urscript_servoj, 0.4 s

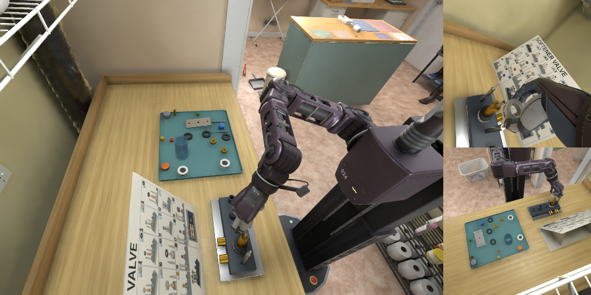R joints 108 16 -91 94 82 -66 46, 513 96 193, 0 -1 -100, 80 60 -1, 35, tips 13 15 104, 20 62 105, 5 64 105, -9 35 47, -18 35 43. Torso joints 752. Base. Camera 656 282 723, -17 -63 -76, -98 16 9
servoj([1.8782, 0.2792, -1.5893, 1.6321, 1.4275, -1.1465, 0.7955])
rq_move(144)
set_thumb([0.013, 0.015, 0.104])
set_index([0.020, 0.062, 0.105])
set_middle([0.005, 0.064, 0.105])
set_ring([-0.009, 0.035, 0.047])
set_little([-0.018, 0.035, 0.043])
set_torso([0.752])
set_base([0.000, 0.000, 0.0000])

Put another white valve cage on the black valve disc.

servoj([1.8603, 0.2184, -1.5842, 1.5950, 1.4090, -1.1329, 0.7979])
rq_move(192)
set_thumb([0.013, 0.027, 0.102])
set_index([0.019, 0.057, 0.104])
set_middle([0.005, 0.057, 0.103])
set_ring([-0.009, 0.036, 0.047])
set_base([0.000, 0.000, 0.0001])
